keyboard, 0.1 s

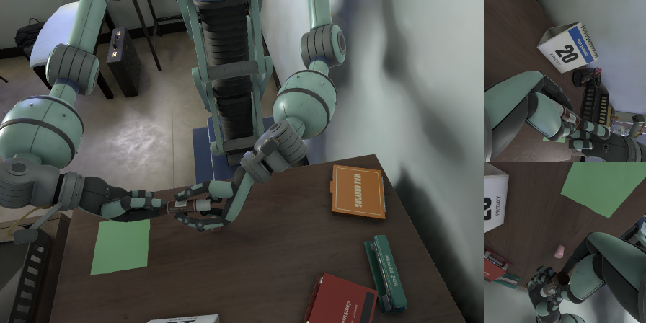R -180 461 228, 100 2 1, -2 98 18, 10, tips 14 29 124, 16 63 125, 7 44 70, -10 41 63. L -140 462 229, -100 -1 -4, -2 -65 76, 16, tips 15 -31 124, 24 -61 125, 7 -61 125, -10 -43 56. Camera 598, -6 82 57, 100 7 0

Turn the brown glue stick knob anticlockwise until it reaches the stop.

R> thumb -1 -6 1 index -1 7 1 L> x15
